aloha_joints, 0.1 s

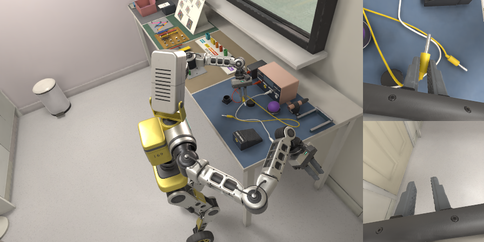R joints 91 57 -79 101 -138 108 91, 523 -418 192, 37 -66 -65, -87 -49 0, 27. L joints 103 48 -105 83 -53 76 -72, 489 188 109, -10 -48 -87, -98 20 1, 14. Torso joints 422. Base. Camera 15 -810 1153, 6 68 -73, 95 -27 -18
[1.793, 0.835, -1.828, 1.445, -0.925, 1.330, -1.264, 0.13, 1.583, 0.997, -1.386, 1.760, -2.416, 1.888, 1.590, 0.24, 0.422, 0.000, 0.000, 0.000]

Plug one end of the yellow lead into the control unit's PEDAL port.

[1.811, 0.861, -1.850, 1.457, -0.941, 1.261, -1.138, 0.00, 1.582, 0.996, -1.387, 1.760, -2.416, 1.888, 1.591, 0.24, 0.422, 0.000, 0.000, 0.000]
